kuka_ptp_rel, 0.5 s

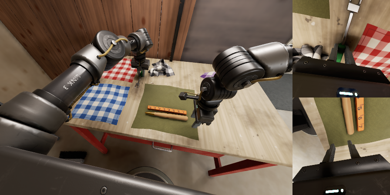R joints 112 22 -111 131 -68 7 107, 398 -154 889, 0 0 -100, 100 0 0, 40. L joints 96 -4 -137 32 -59 37 -46, 732 163 839, 14 0 -99, 4 100 1, 21. Torso joints 648. Base. Camera 126 14 1339, 63 12 -77, 18 -98 0

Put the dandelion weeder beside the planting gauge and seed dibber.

R: PTP_REL {A1 0.22, A2 2.13, A3 -0.22, A4 2.67, A5 -0.23, A6 -0.67, A7 0.38}
L: PTP_REL {A1 4.96, A2 3.28, A3 8.57, A4 9.07, A5 -6.56, A6 -7.23, A7 6.47}
L: GRIP(12.0)
